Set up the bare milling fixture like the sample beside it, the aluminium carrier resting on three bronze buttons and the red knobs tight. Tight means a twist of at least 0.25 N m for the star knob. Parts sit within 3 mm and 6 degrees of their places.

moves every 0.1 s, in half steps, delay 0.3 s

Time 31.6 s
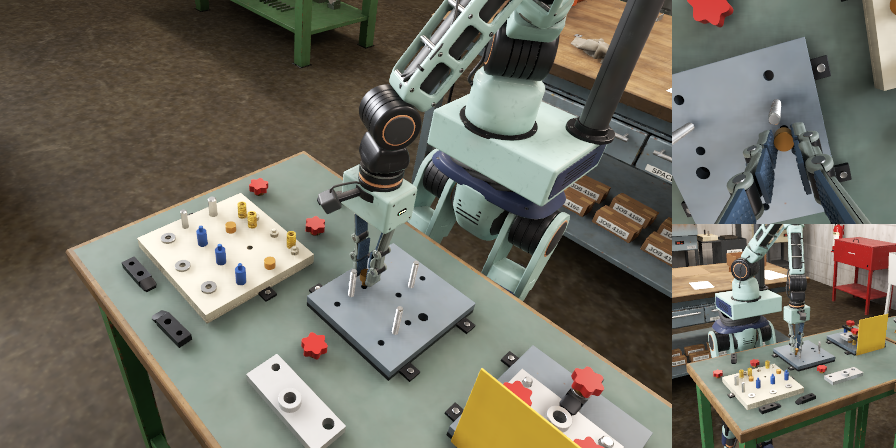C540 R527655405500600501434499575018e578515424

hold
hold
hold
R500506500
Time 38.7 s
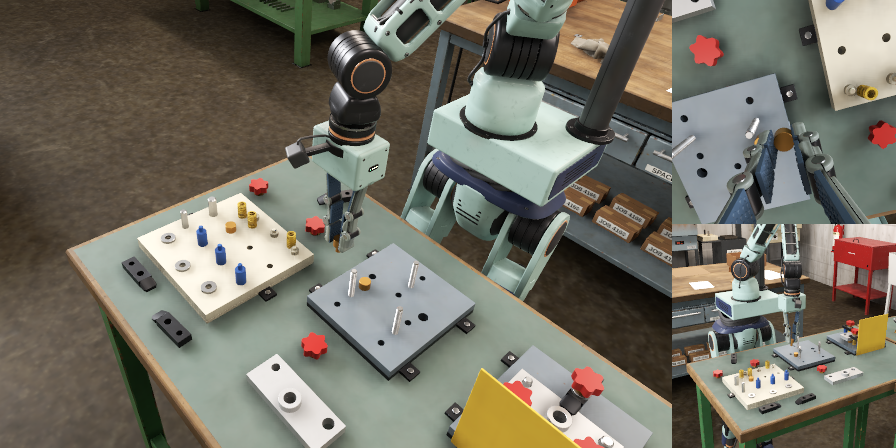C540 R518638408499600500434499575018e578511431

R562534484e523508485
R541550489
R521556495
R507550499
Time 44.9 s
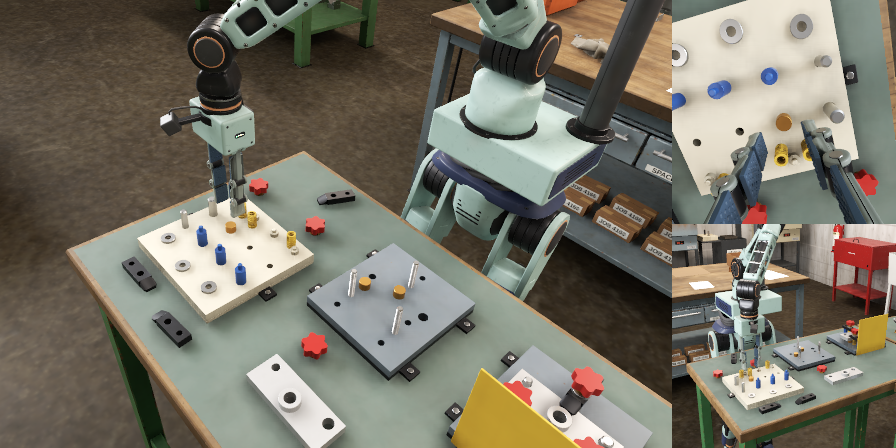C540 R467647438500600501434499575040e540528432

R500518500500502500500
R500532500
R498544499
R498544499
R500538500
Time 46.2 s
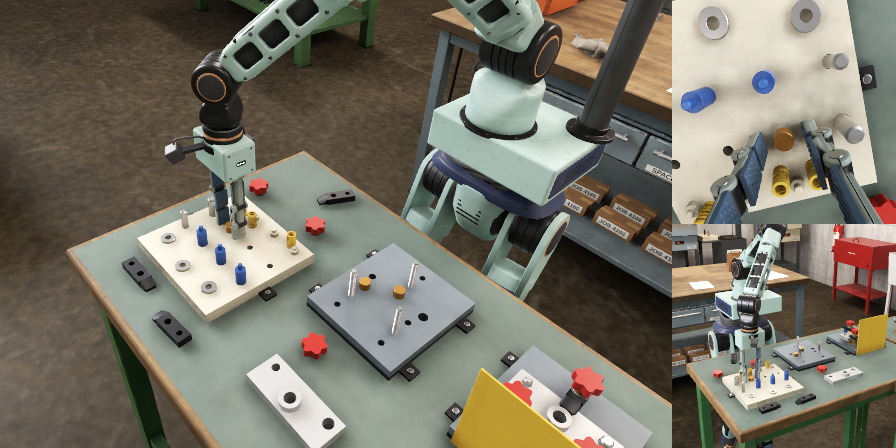C540 R466660438500600501434499575040e534535431

hold
hold
hold
hold
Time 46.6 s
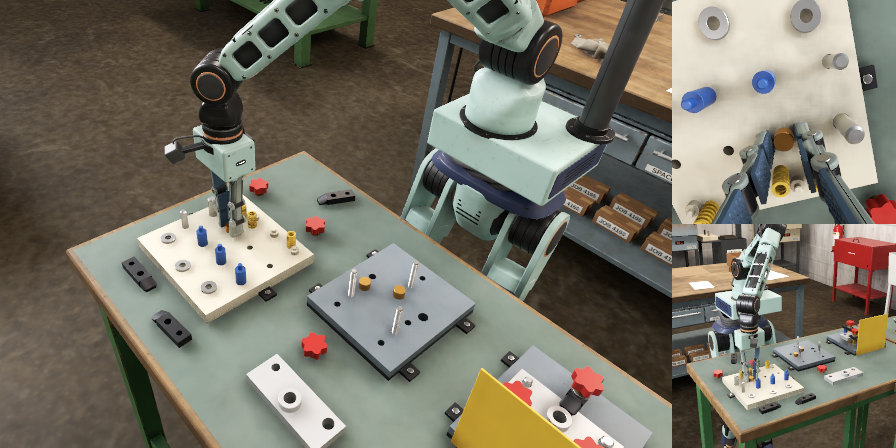C540 R466660438501600500434500575020e534535431

hold
R500490500
R500478500
R503462499
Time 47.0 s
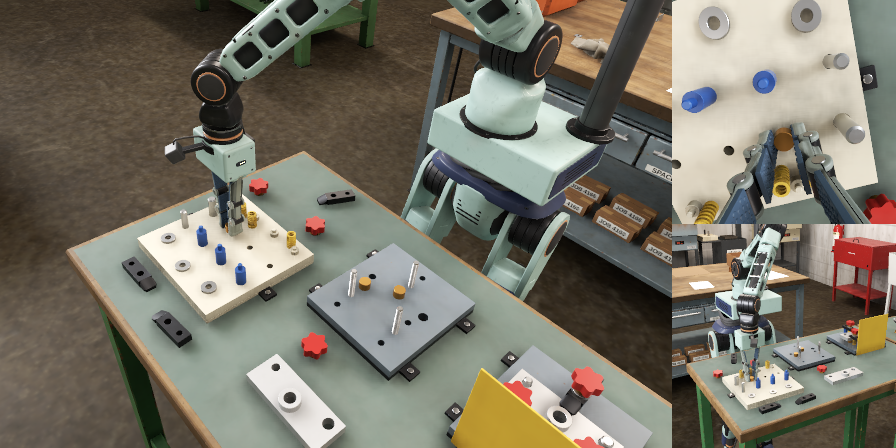C540 R466660438500600501434500575018e534535431

R509452496e526476497
R528448480
R551452465
R573462452
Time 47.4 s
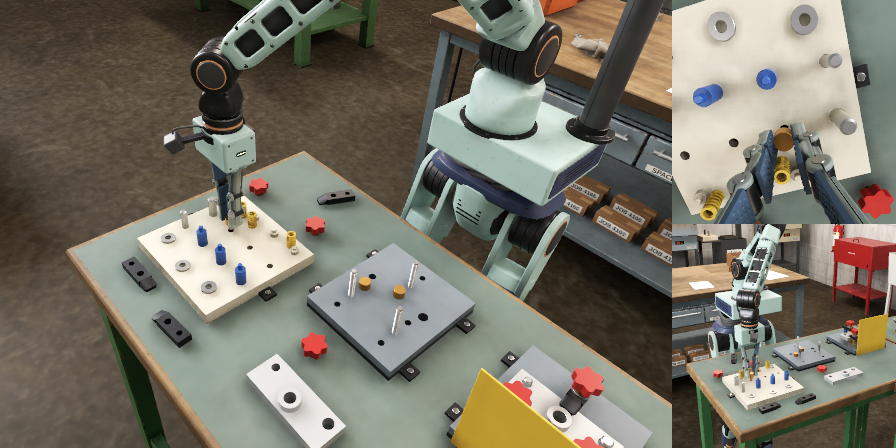C540 R467654438500600500434500575018e536532432

R583472446
R588478441
R589482439e574470490
R589482439e572474494
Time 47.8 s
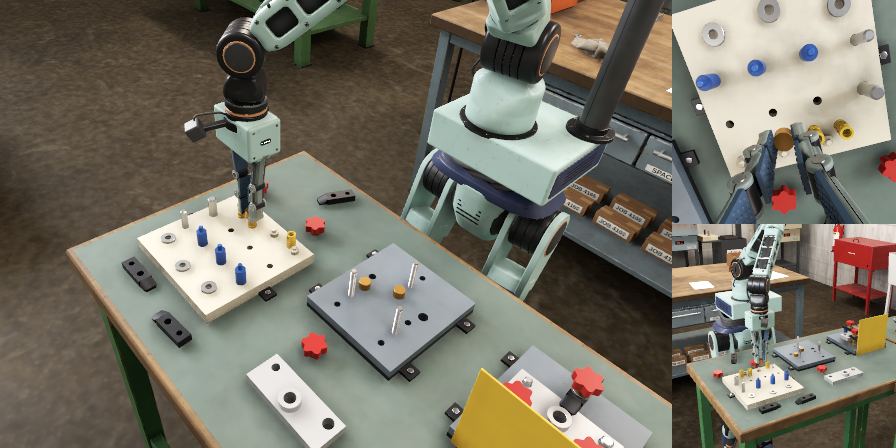C540 R482644428500600500434499575018e552521430

R589482439e568476498
R588482441e565476504
R588484441e562480506
R588484441e561482508
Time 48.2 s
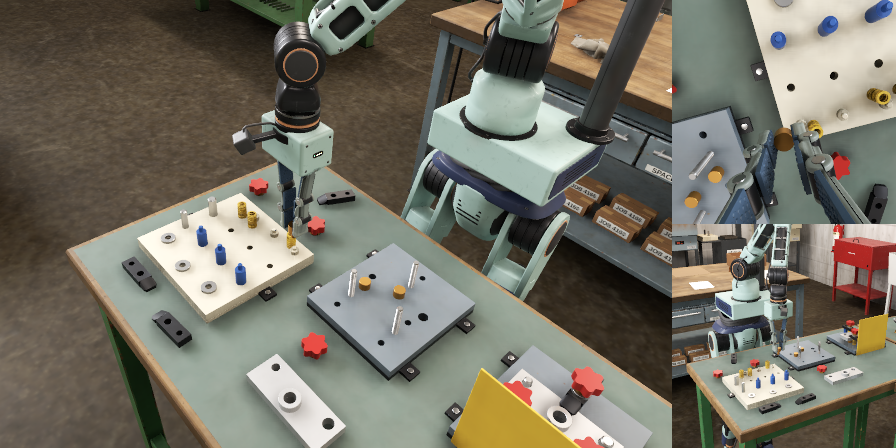C540 R499641416500600501434499575018e565516429

R590484442e557484511
R590486440e554488509
R589494439e549494505
R582508445e540502496
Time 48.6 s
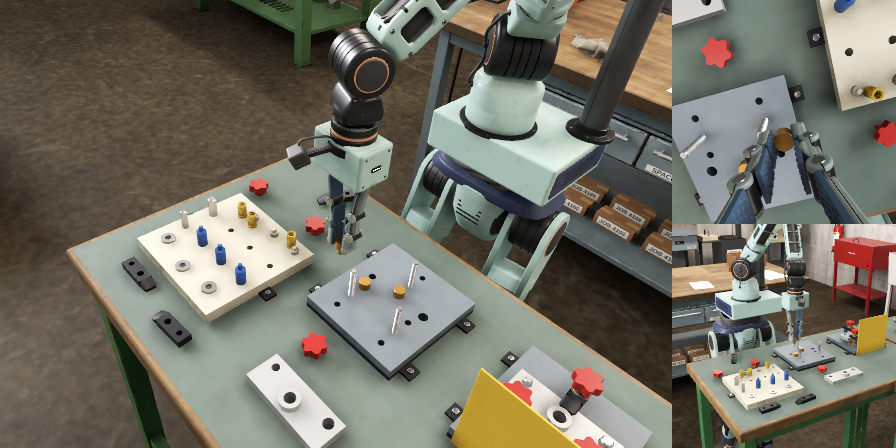C540 R520636402500600501434499575018e582510431

R573522452e532508485
R556542465
R537556476498498499500
R515556488
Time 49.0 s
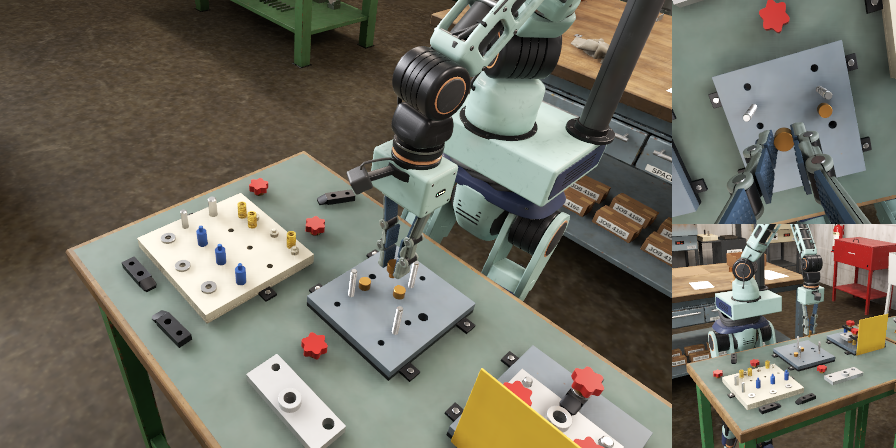C540 R537637391500600501434499575018e590510431

R504548497
R500536500
R500520500
R500508500
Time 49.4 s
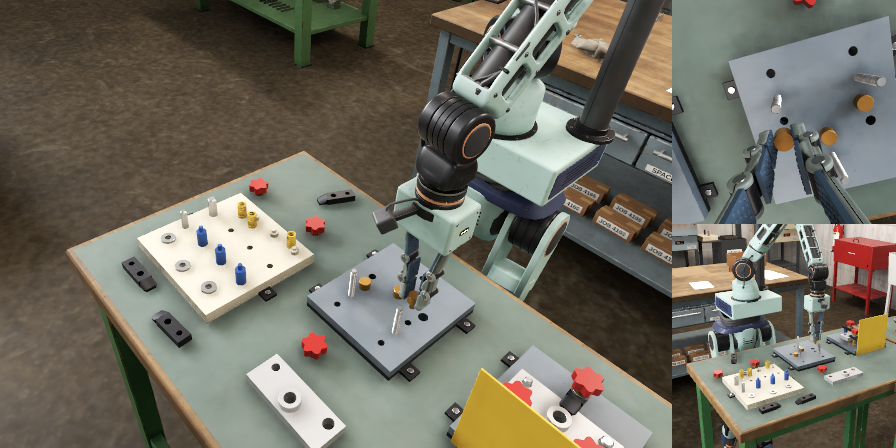C540 R543648387500600501434499575018e592514424

hold
hold
hold
R498506499
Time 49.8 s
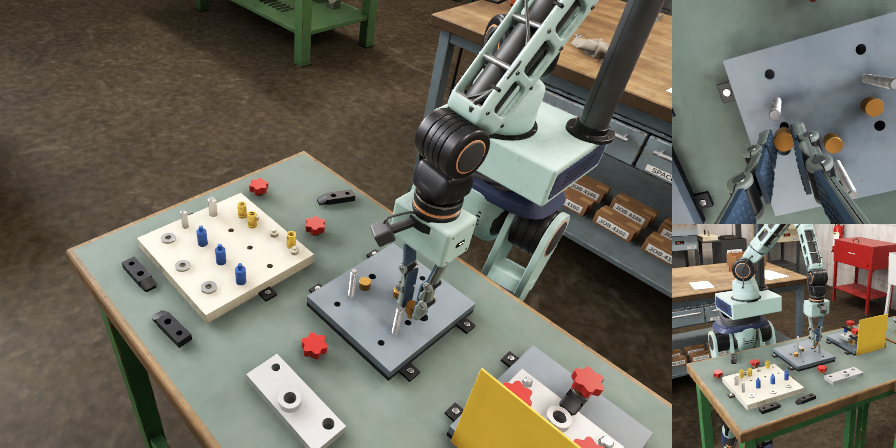C540 R543653387500600500434500575018e591516421

R498512499
R498516499
R500516500
R500512500
R500508500
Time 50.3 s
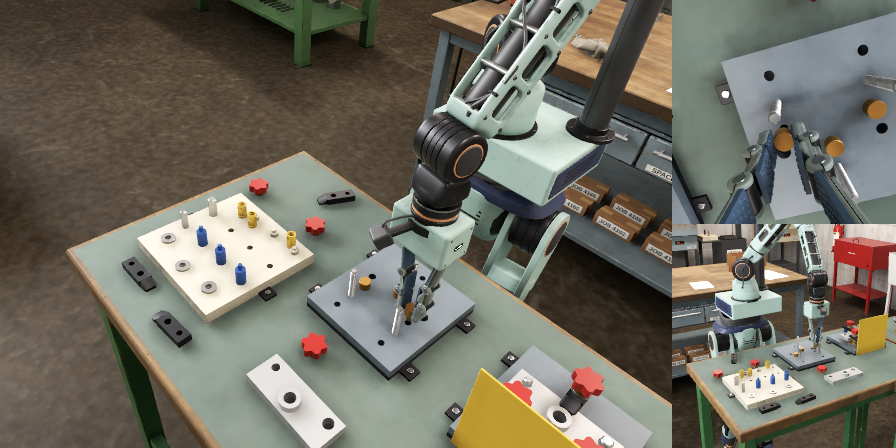C540 R543654387500600500434500575018e590517420

hold
R500502500
hold
hold
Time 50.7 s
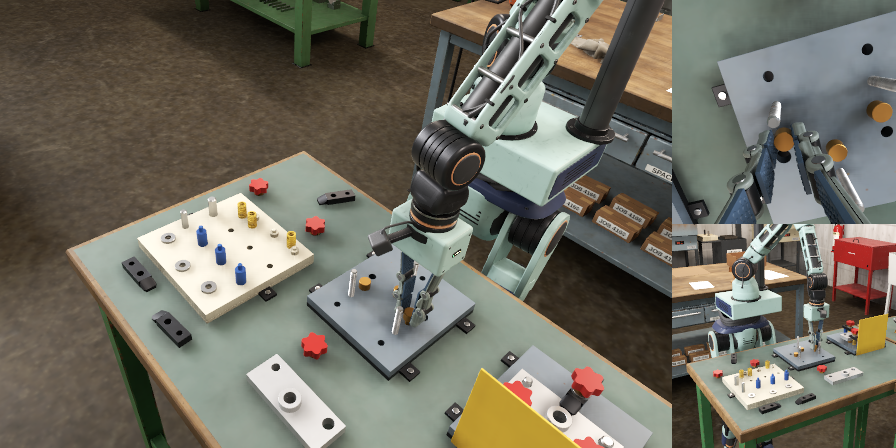C540 R543657387500600500434500575018e589519418

R500506500
R500514500
R500516500
R500512500
hold
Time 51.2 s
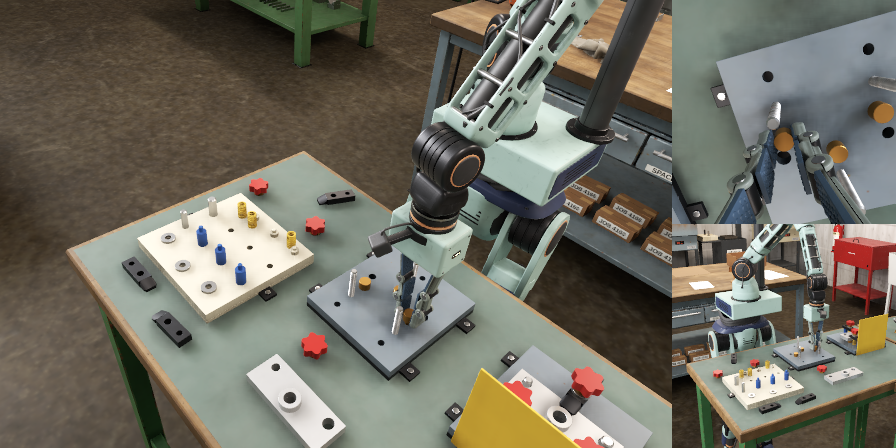C540 R543658387500600500434500575018e589519418

hold
R500502500500500500517
hold
hold
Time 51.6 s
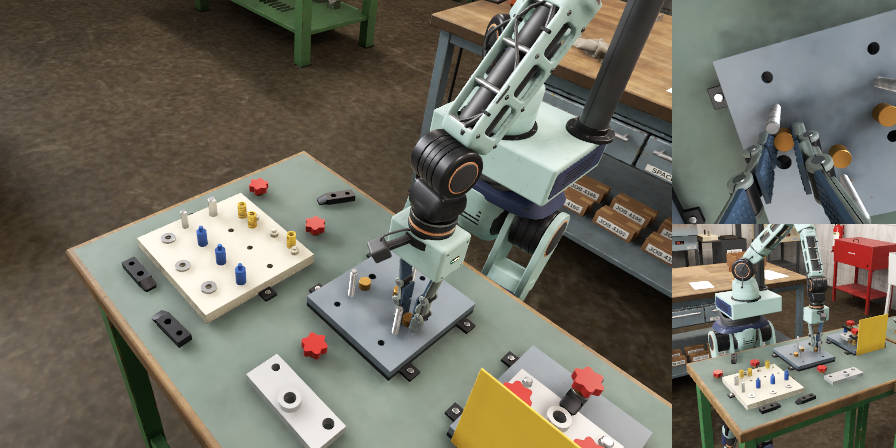C540 R543660387500600500434500575018e588520417

hold
hold
hold
hold
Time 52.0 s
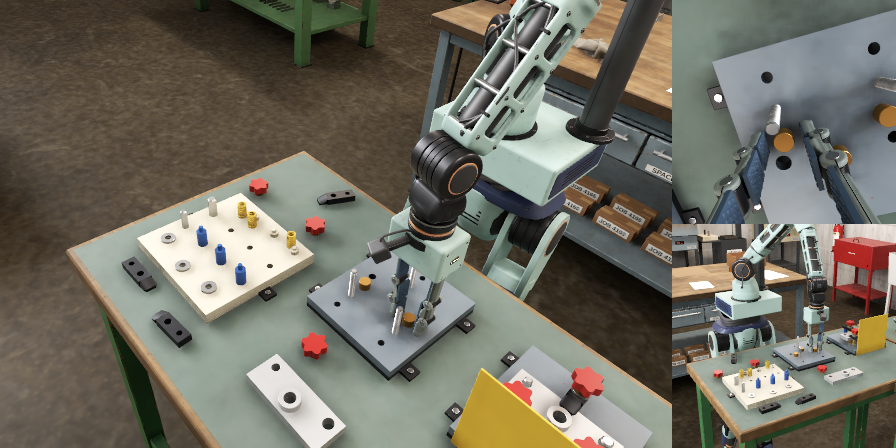C540 R543660387500600500434500575036e588520417

hold
R500490500
R500476500
R500454500e521482522
R500436500
R499428502
R492432507
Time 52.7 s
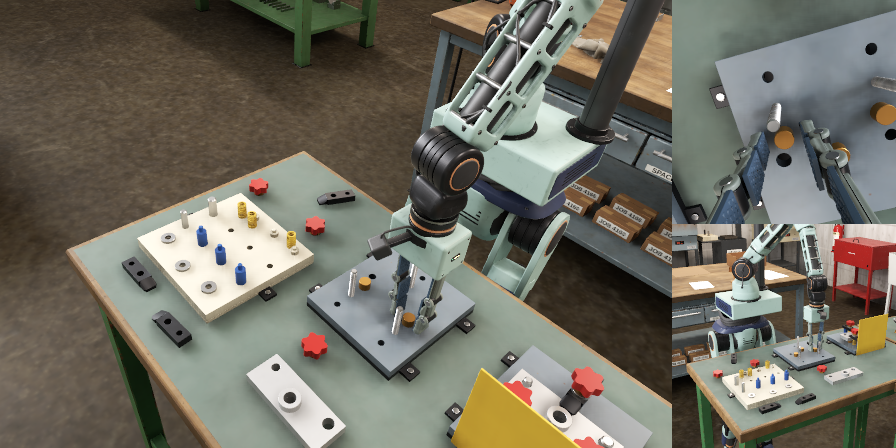C540 R543658387500600500434500575036e589519418

R475446519
R455464531
R432484546
R417500559
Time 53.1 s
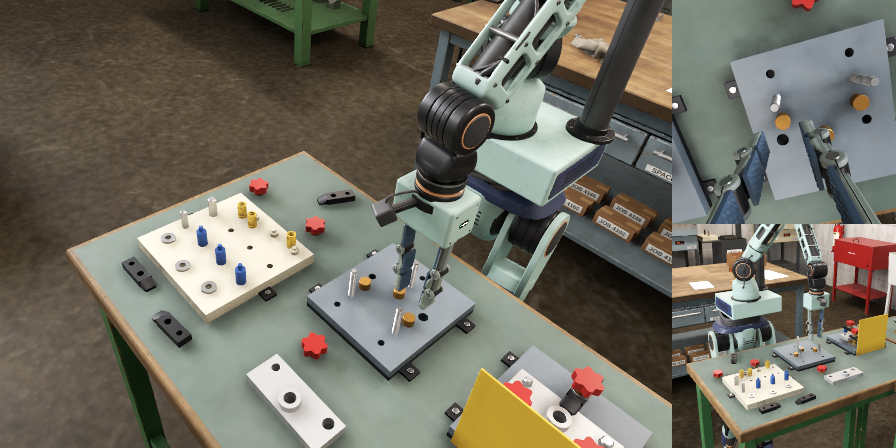C540 R542643387500600500434500575036e593512427

R412508563e453508492
R413510562
R413512562502500501500
R412512563
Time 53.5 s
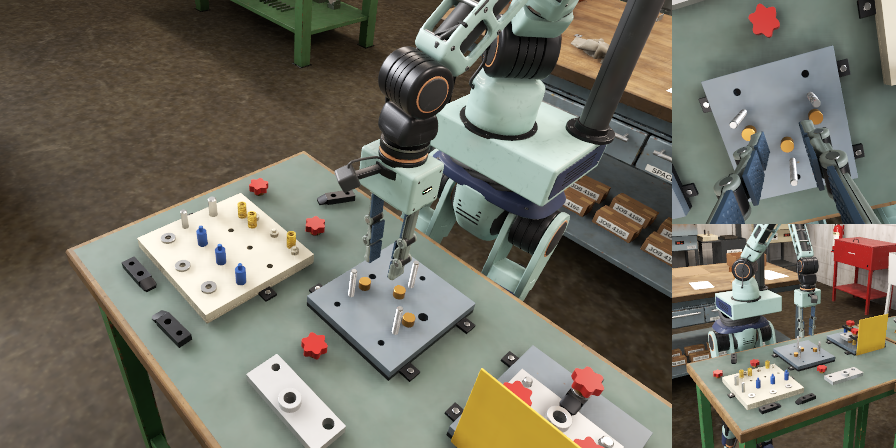C540 R526638399500600500434500575036e583510430

R412510563
R415510562
R414510564e438524498
R410512564
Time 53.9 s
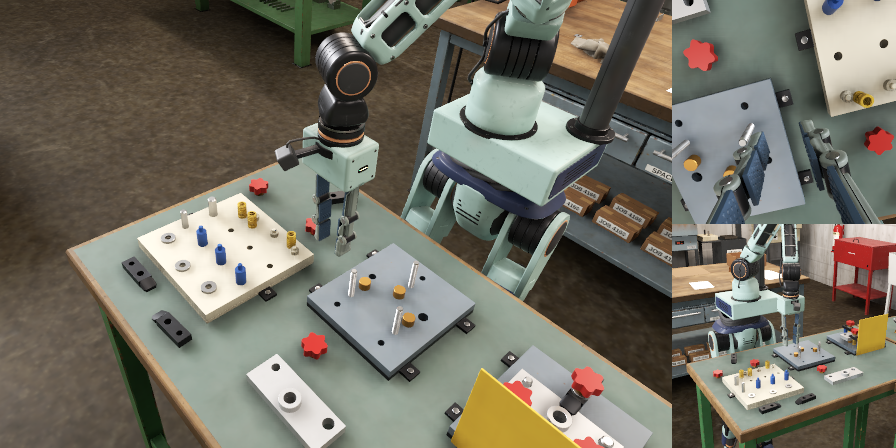C540 R510641411501600500434500575036e573513429

R410512562
R411510565
R412510563
R416510561
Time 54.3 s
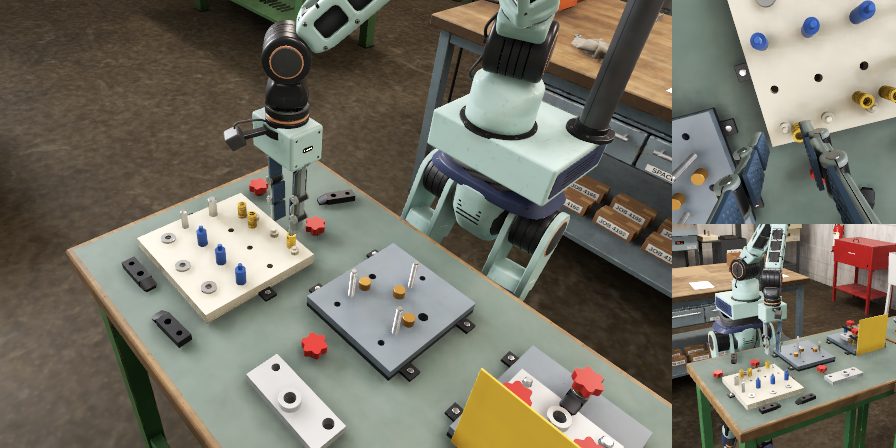C540 R491643425501600501434500575036e559518429

R422510557e441536515
R429508552e448536514
R444506539
R458504530
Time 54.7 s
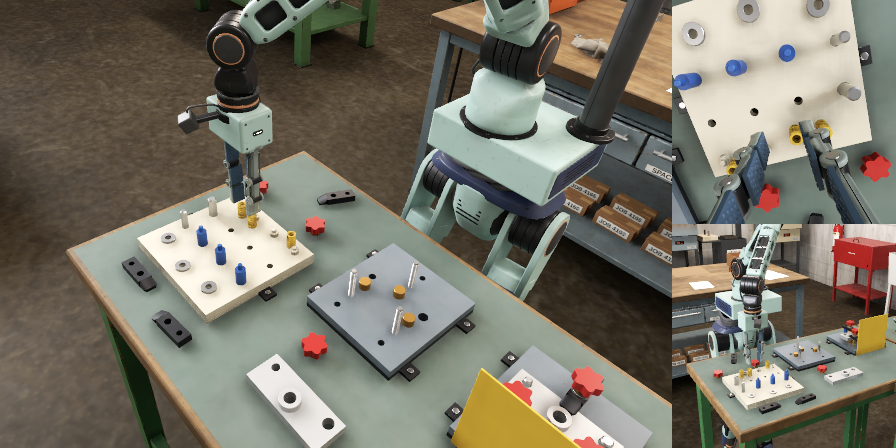C540 R472645438501600501434500575036e543525433

R471504521
R482504513
R491500504
hold
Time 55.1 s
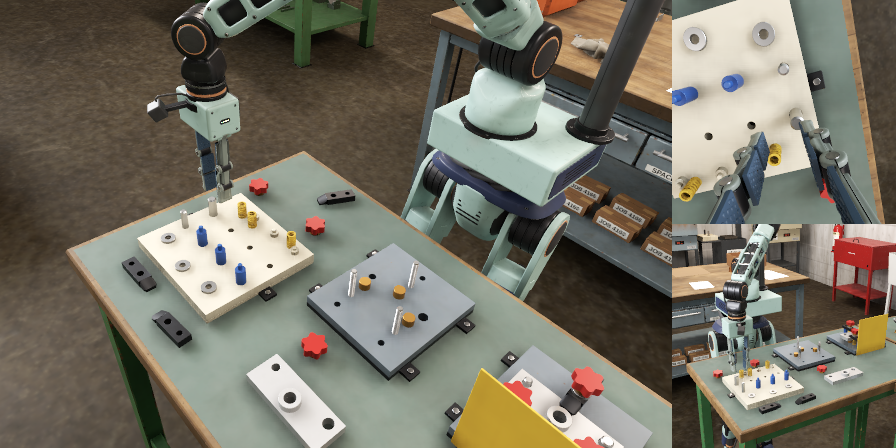C540 R459647448501600500434500575036e533531437

hold
hold
R500506500
R501514498
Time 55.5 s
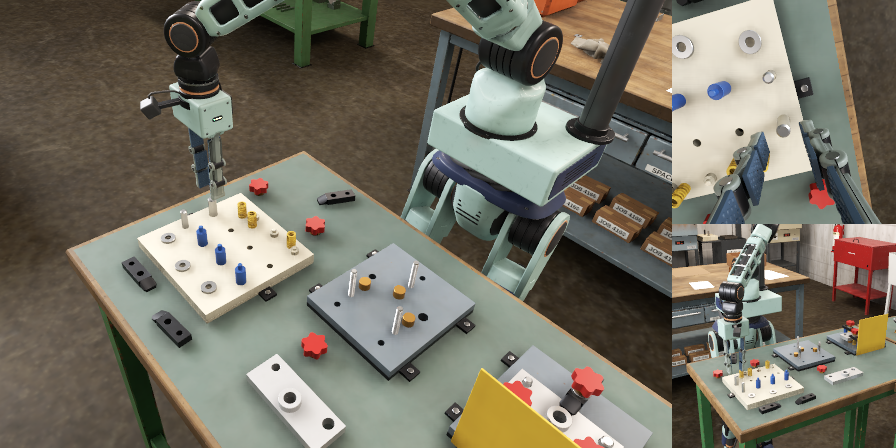C540 R456647450501600500434500575036e531533438

R503524499500502500500
R500532500
R500532500
R500528500
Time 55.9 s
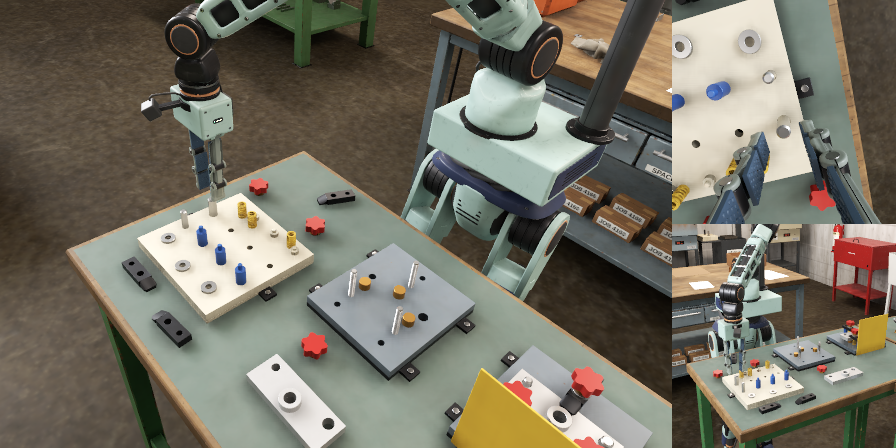C540 R457649449501600500434500575036e530534437

R500520500
R500512500
hold
hold
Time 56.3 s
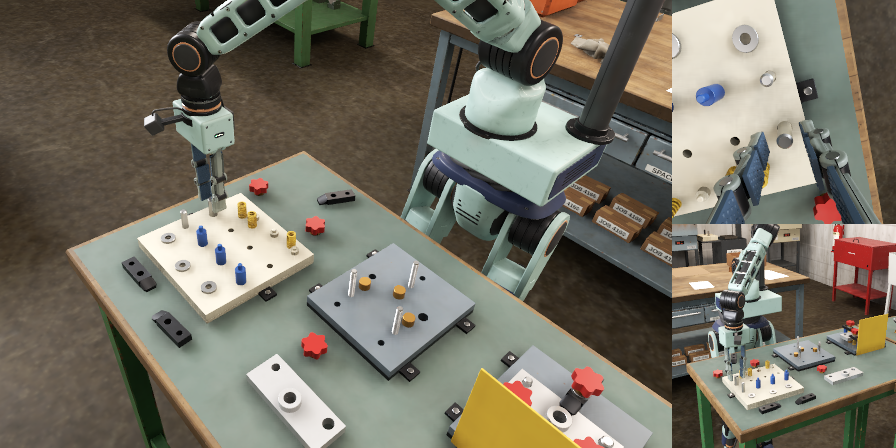C540 R457655449501600501434500575036e529536437

R500500500500500500464
hold
hold
hold
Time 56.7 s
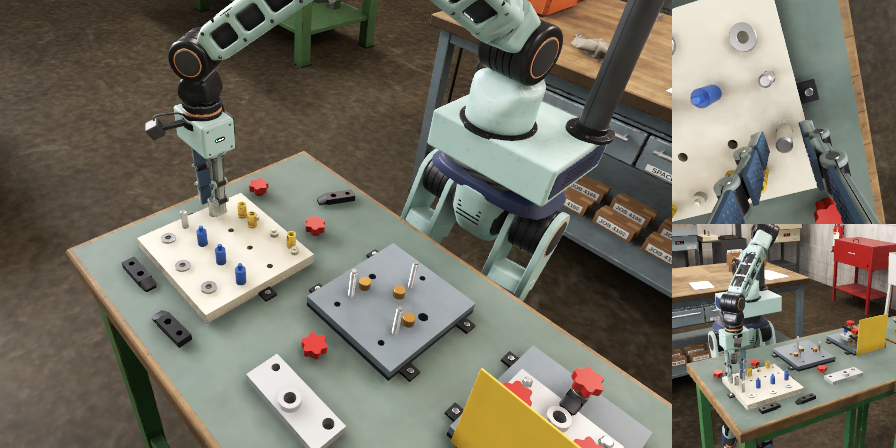C540 R457657450501600501434500575036e528537437

hold
hold
hold
hold
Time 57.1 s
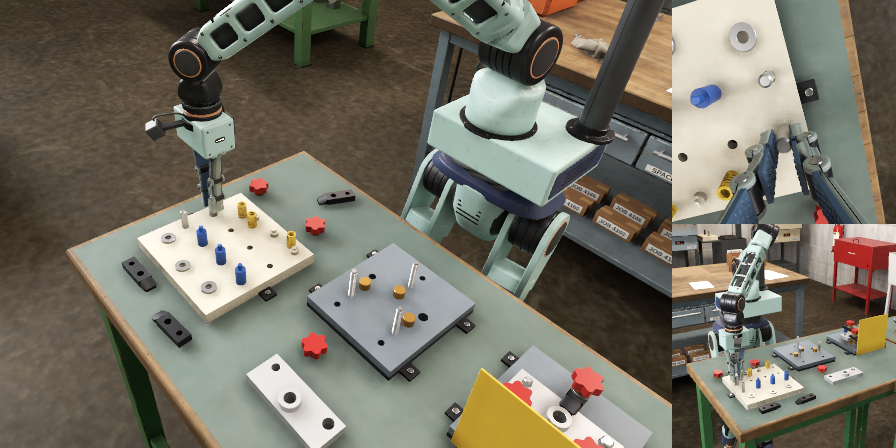C540 R457657450501600501434500575015e528537437

R500490500
R500478500
R500466500
R503456499
R511444492e530472495
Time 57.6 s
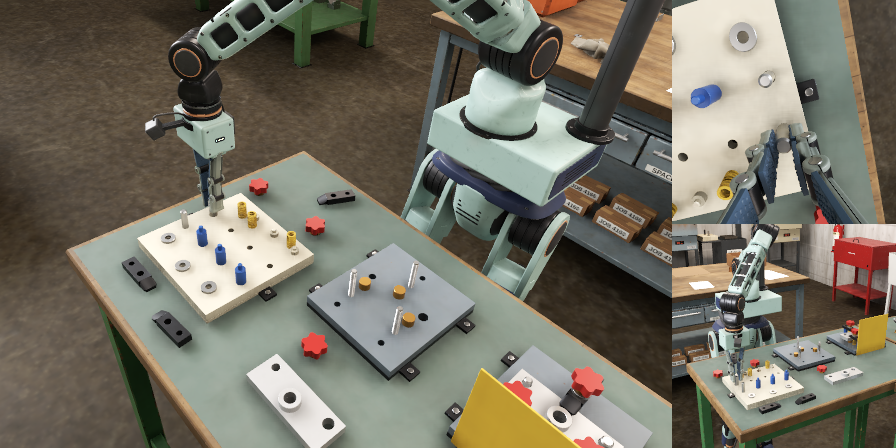C540 R457656450501600501434500575015e528537437

R526436484
R547444470
R565454459
R579468450
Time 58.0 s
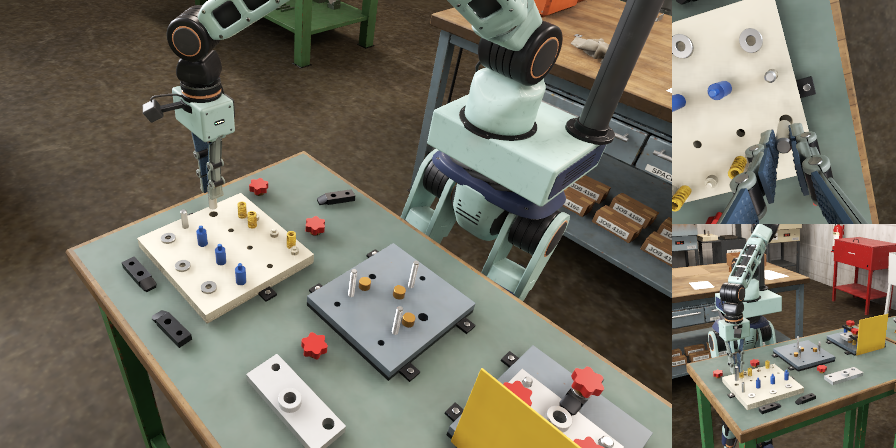C540 R458647449500600500434500575015e533532437

R585478447
R586488445e570466486
R588494446e567472487
R586498445
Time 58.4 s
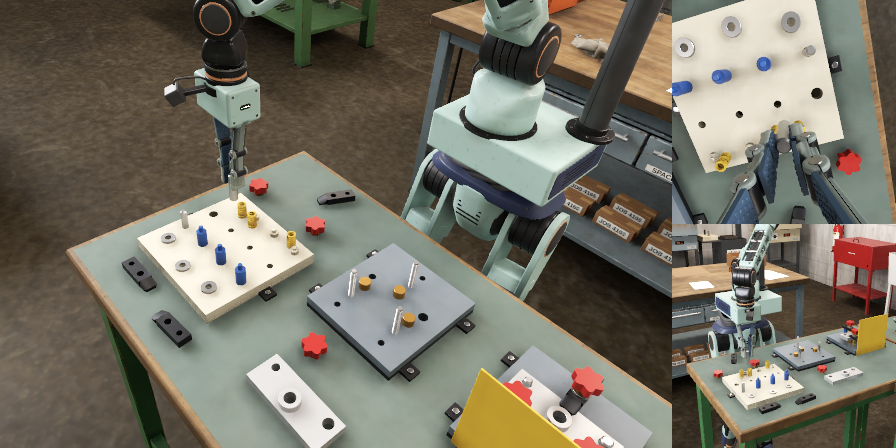C540 R471636440500600500434500575015e546521435

R589498444
R588496446
R586496445
R589498444
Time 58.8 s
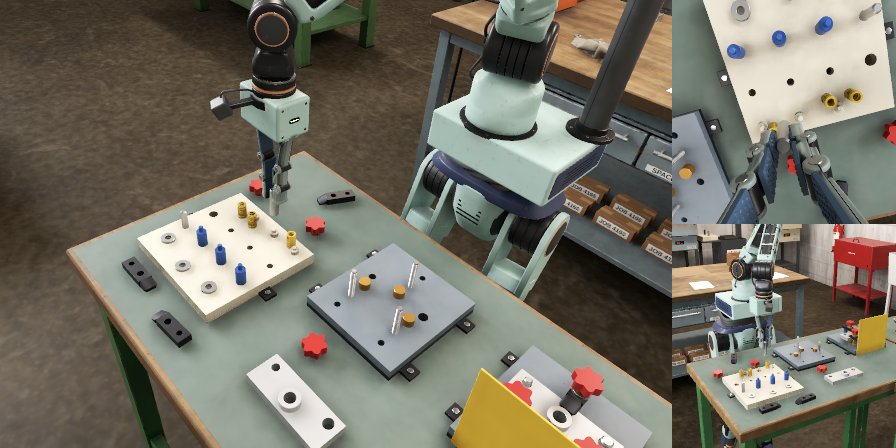C540 R490635428500600501434499575015e562514433

R589498444e556486504
R588496446
R589496444
R586498445
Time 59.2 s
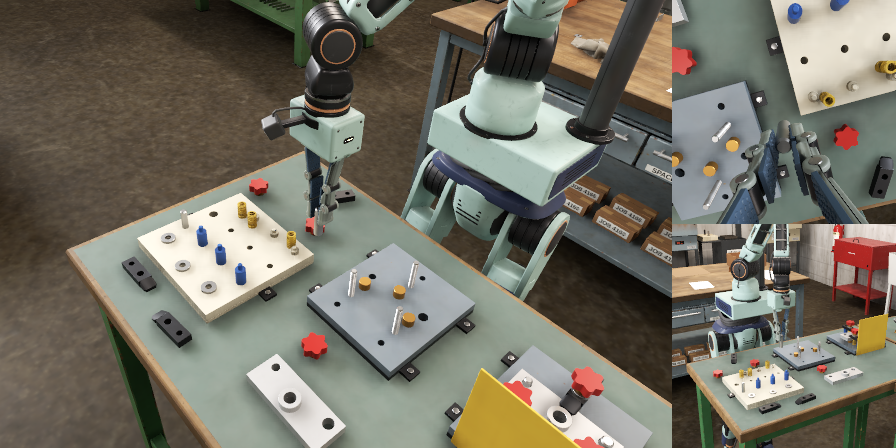C540 R509634416500600501434499575015e575509435

R586504445
R585512447
R582522447e537508485
R566534457e530516472
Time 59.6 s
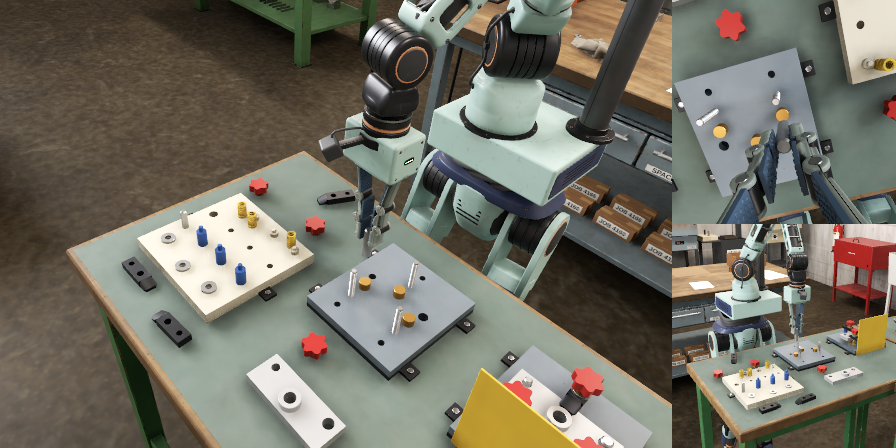C540 R528634404500600501434499575015e586506437

R552544468e519518467
R532546480498498499500e507518468
R516542490e498518472
R504530496
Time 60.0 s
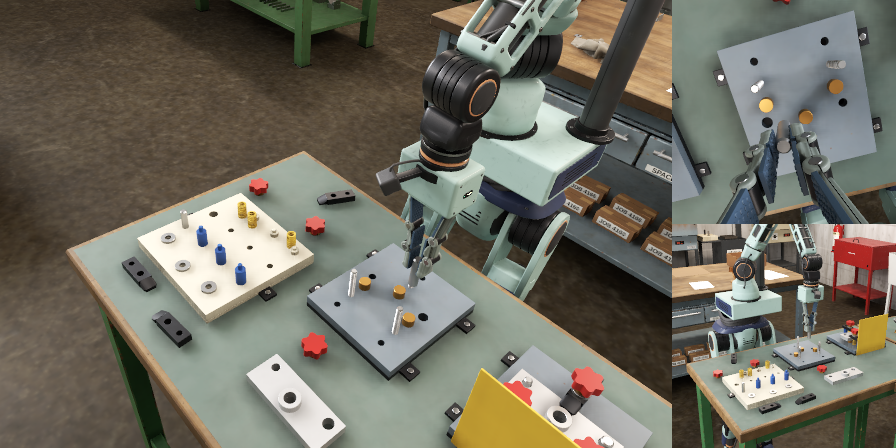C540 R547640392500600501434499575015e595509432

R501518498
R500508500
R499502502
hold
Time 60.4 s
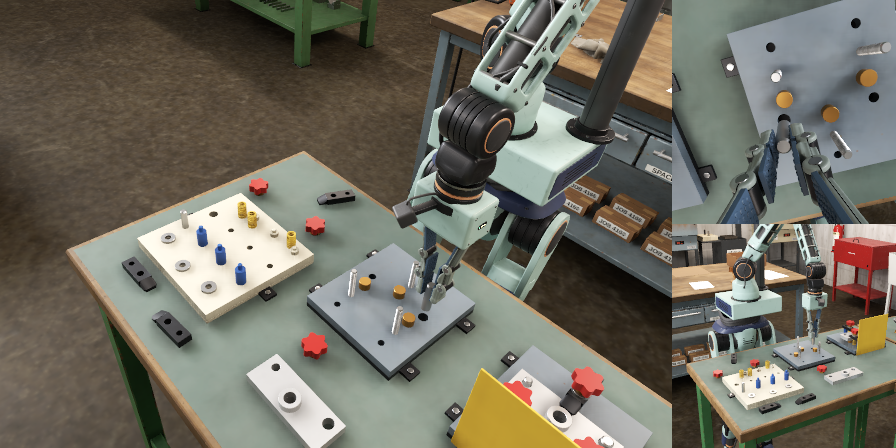C540 R550647390500600501434499575015e595512427

hold
R500506500
R501514498
R498516499
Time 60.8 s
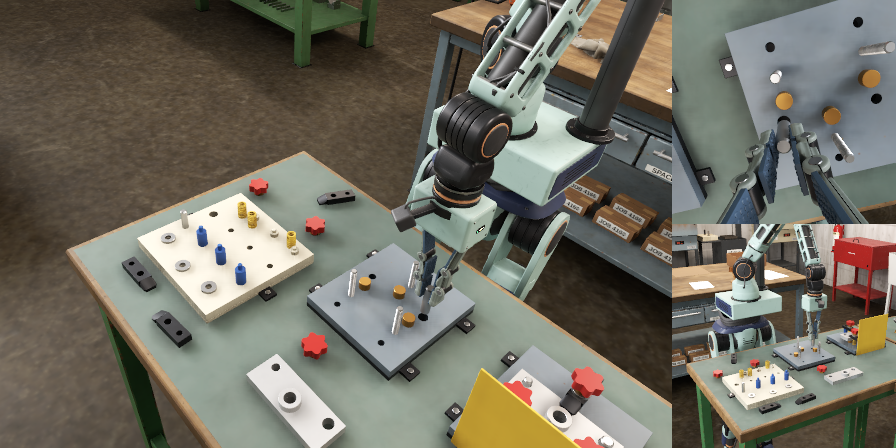C540 R550649390500600500434500575015e594512427

R500514500
R500512500
R500510500
R500506500
